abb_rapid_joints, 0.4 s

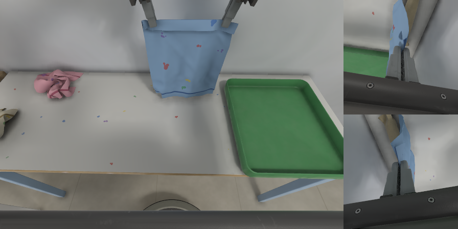R joints 128 17 -115 77 -72 40 63, 605 -152 336, 9 20 -97, -100 2 -9, 2. L joints 127 5 -114 68 -70 42 66, 607 55 335, 8 -20 -98, 100 -2 9, 2. Torso joints 642. Base. Head 0 55. Camera 122 0 567, 57 0 -82, 0 -100 0
T_ROB_R: MoveAbsJ [128.2,17.4,-115.4,76.6,-71.5,39.7,62.8], vmax, fine, tool0;
T_ROB_R: g_MoveTo 2.3;
T_ROB_L: MoveAbsJ [126.6,4.9,-114.2,68.1,-70.0,42.4,65.9], vmax, fine, tool0;
T_ROB_L: g_MoveTo 2.4;
Set_torso [642.2];
Set_base [0.0,0.0,0.0];
Set_head [0.1,54.9];

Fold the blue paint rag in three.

T_ROB_R: g_MoveTo 3.1;
T_ROB_L: g_MoveTo 3.2;
